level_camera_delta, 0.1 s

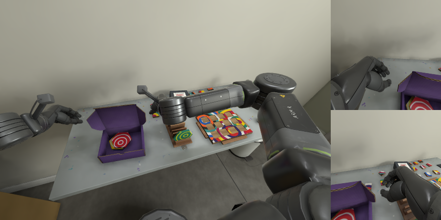R -52 380 404, -50 83 26, 32 -10 94, 13, tips 15 33 124, 21 61 125, 4 60 126, -12 61 122, -28 63 109. L -352 378 343, 37 82 43, 66 10 -75, 13, tips 15 -33 124, 21 -61 125, 4 -61 126, -12 -62 121, -27 -64 109. Base. Camera 547, 1 69 73, 100 -2 0

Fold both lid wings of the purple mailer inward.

R497501499500500500501t500500500i500500500m500500500r500500500l500500500 L503501500500500500501t500500500i501500500m500500500r500501500 B500500500
